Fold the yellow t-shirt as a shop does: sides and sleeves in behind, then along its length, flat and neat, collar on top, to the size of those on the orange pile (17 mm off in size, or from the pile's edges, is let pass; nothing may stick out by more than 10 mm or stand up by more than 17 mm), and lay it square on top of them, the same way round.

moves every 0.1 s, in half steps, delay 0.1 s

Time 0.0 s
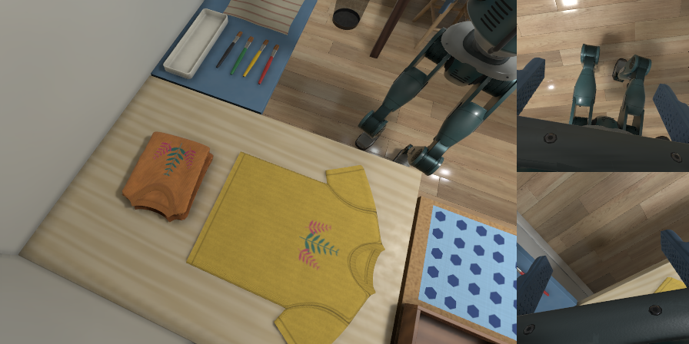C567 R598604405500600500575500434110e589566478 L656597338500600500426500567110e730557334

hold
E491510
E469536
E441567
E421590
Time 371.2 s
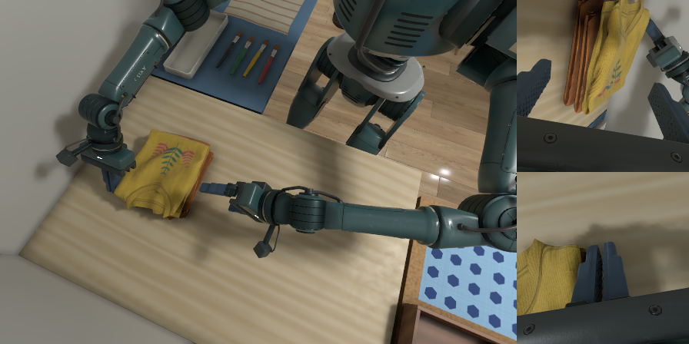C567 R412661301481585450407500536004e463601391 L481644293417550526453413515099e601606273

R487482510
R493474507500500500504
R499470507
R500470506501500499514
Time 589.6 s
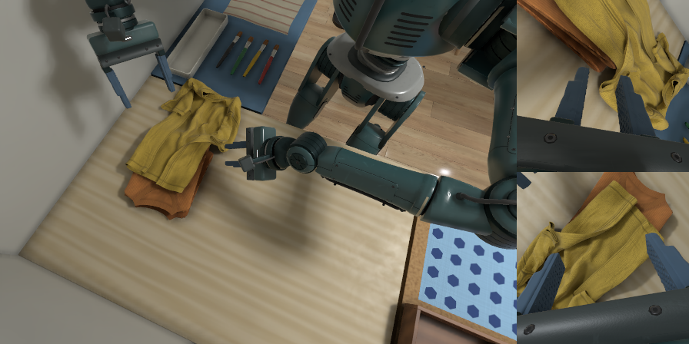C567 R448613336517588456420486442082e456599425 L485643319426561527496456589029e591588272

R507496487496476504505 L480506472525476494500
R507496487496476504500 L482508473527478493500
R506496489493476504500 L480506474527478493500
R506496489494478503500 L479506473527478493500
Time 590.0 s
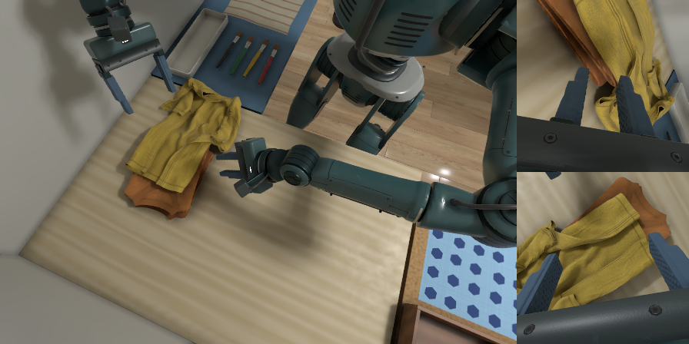C567 R450612333522587456432481429087e456599422 L481644313424560527479439577029e591591272

R507496490494476503505 L477508474527478493500
R509498489494476503500 L477508474528478494500
R507498490493476501500 L476510476528478494500
R507496490494474500500 L473514476528478494500
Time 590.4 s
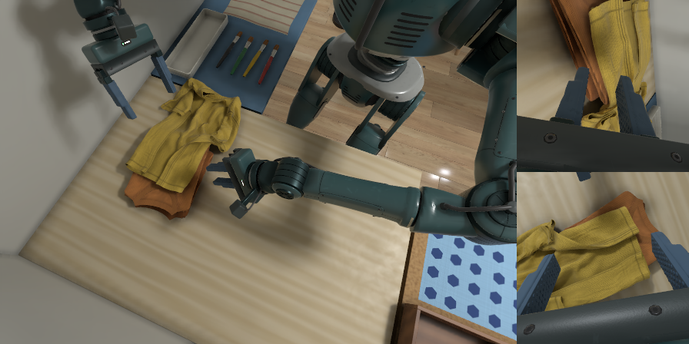C567 R451611331528586456446476419092e456599419 L477646308423558526465427558029e589593273

R507496490494474500505 L470516479528478494500
R507498490494476500500 L469516480528478494500
R509498492494476500500 L469518480527478496500
R507498493494478500500 L472516483524482496500
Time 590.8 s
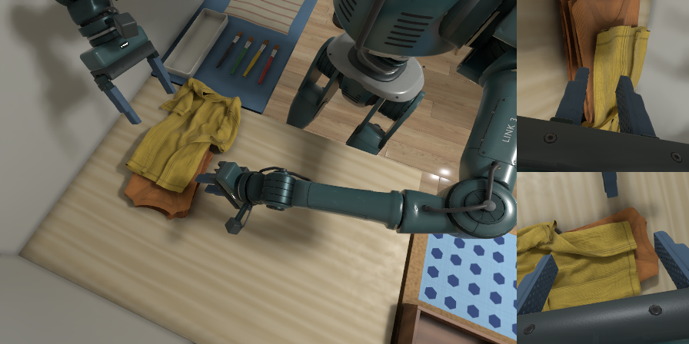C567 R453610329535584458460473412097e456599415 L471648303422556526455419538029e586598276

R504498493496482501500 L476514484521484496500
R504498496496486501500 L482510490514488497500
R503498497497490500503 L487508493510492499500
hold
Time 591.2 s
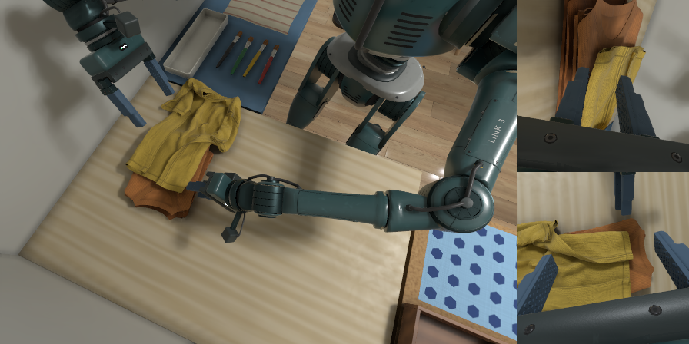C567 R454610328540583460473469409097e456599412 L466652300420555525449416519029e582603279

hold
hold
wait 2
L497502500
L494504503500502500500
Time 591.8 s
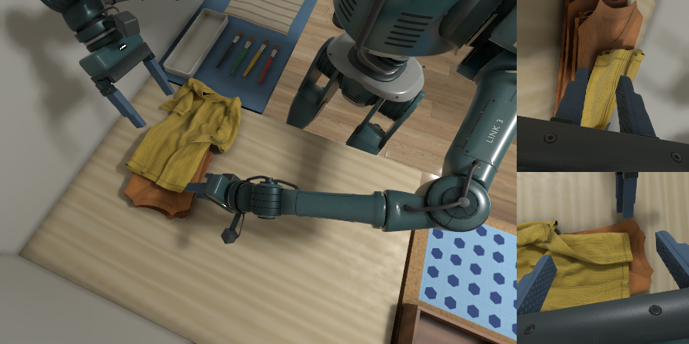C567 R454610328541582461475469408100e456598412 L465652300420554525448416516029e582604280

L491506506
L491506506500502500500
L493508504
L492508503
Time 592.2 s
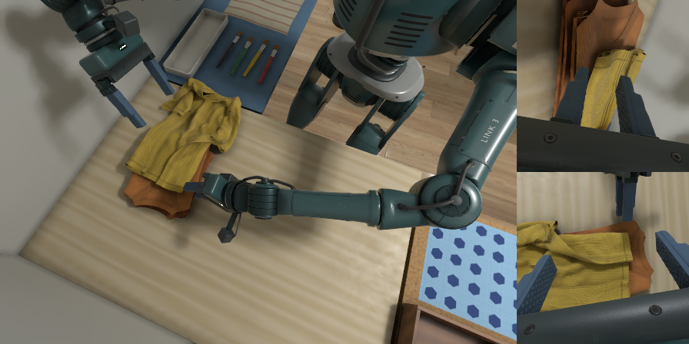C567 R454610328541582461475469408100e456598412 L463653301420554526449416517029e580605281

L490506504
L490506504
L492506503
L492506503
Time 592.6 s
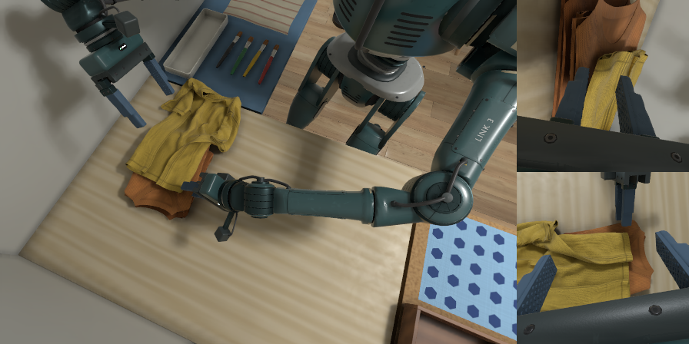C567 R454610328541582461475469408100e456598412 L462655301420554526449416517029e578607283

L492506503
L490506504
L490506504
L490506504
